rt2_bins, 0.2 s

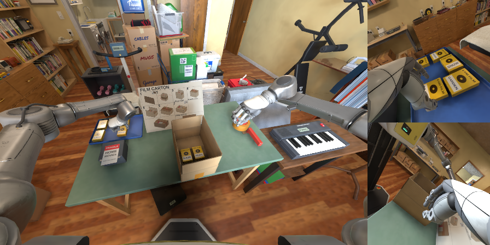R 555 -274 1032, -3 30 -95, -30 91 30, 10, tips 16 37 134, 25 63 135, 6 64 135, -11 64 131. L 687 422 844, 25 5 -97, 21 -98 0, 42, tips 12 -11 134, 17 -91 135, 7 -47 80, -11 -43 72. Base. Head 0 46. Camera 138 -1 1466, 69 0 -72, 0 -100 0

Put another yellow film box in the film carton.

0 128 128 128 128 128 128 230 128 128 128 128 128 128 128 128 128 128 128 128 128 128 118 128 128 128 151 128 128 128 128 128 128 128 128 128 128 128 128 128 128 128 128 128
